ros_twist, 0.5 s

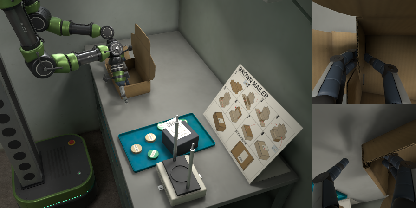R 474 -194 838, 22 -1 -98, 31 95 6, 78, tips 0 -46 146, 12 46 147, -12 51 147. L 548 55 821, 35 15 -93, -2 -99 -17, 0, tips 0 6 143, 12 -9 145, -12 -6 145. Base. Camera 175 -1364 1814, 28 70 -66, 93 -37 0

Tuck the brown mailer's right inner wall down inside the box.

right_twist: {linear: {x: 0.014, y: 0.000, z: -0.007}, angular: {x: 0.06, y: -0.06, z: 0.23}}
right_gripper: {position: 0.070}
right_thumb: {thumb_x: 0.000, thumb_y: 0.017, thumb_z: 0.000}
right_index: {index_x: 0.000, index_y: 0.002, index_z: 0.000}
right_middle: {middle_x: 0.000, middle_y: 0.004, middle_z: -0.001}
left_twist: {linear: {x: 0.000, y: 0.000, z: 0.000}, angular: {x: 0.00, y: 0.00, z: 0.00}}
left_gripper: {position: 0.000}
left_thumb: {thumb_x: 0.000, thumb_y: 0.000, thumb_z: 0.000}
left_index: {index_x: 0.000, index_y: 0.000, index_z: 0.000}
left_middle: {middle_x: 0.000, middle_y: 0.000, middle_z: 0.000}
cmd_vel: {linear: {x: 0.000, y: 0.000}, angular: {z: 0.000}}
